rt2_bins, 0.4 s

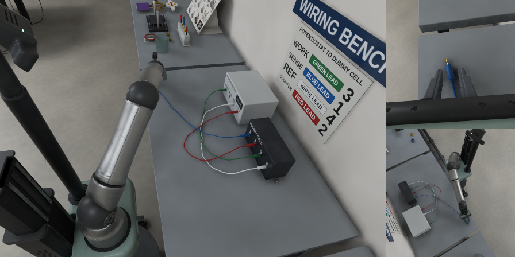R 295 696 30, 2 67 -74, 100 -4 0, 27. Base. Camera 222 -343 796, 19 64 -74, 97 -22 7

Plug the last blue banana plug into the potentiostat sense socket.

0 128 132 120 128 128 128 192 128 128 128
